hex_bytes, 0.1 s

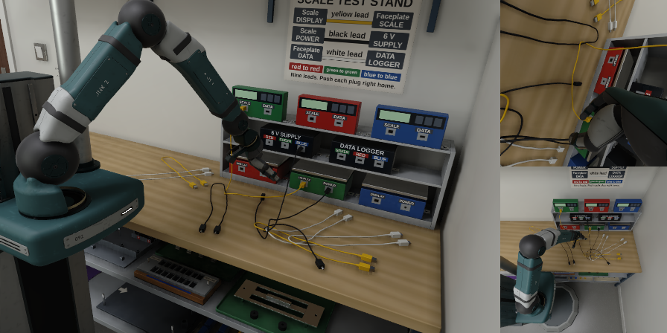R 101 456 1052, 74 64 -18, -14 41 90, 18, tips 15 24 124, 15 70 125, 6 44 74. Base. Camera 584, 2 37 93, 100 -5 0

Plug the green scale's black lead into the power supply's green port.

7FD7F58297F180B803D1D800800800800800800800800800782800800
